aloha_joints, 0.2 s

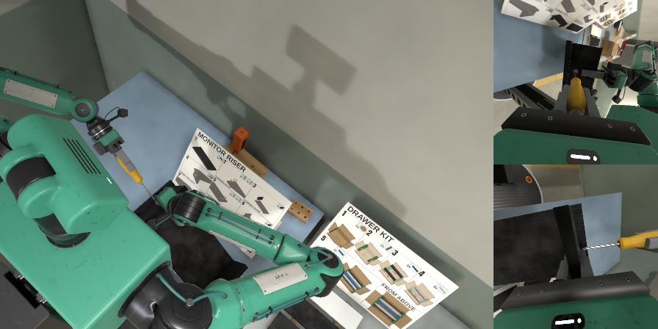R joints 65 29 -97 136 48 -61 -68, 304 52 269, 1 57 -82, 2 82 57, 16. L joints 35 86 -64 140 118 -38 20, 308 192 327, -5 -82 -56, -5 -56 83, 27. Torso joints 847. Base. Camera 14 -324 1378, 45 22 -86, 63 -77 14
[0.610, 1.495, -1.118, 2.439, 2.060, -0.665, 0.346, 0.24, 1.130, 0.500, -1.691, 2.377, 0.843, -1.060, -1.179, 0.14, 0.847, 0.000, 0.000, 0.000]

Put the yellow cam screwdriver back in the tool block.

[0.609, 1.496, -1.118, 2.439, 2.062, -0.664, 0.344, 0.00, 1.126, 0.503, -1.689, 2.383, 0.825, -1.060, -1.172, 0.00, 0.847, 0.000, 0.000, 0.000]
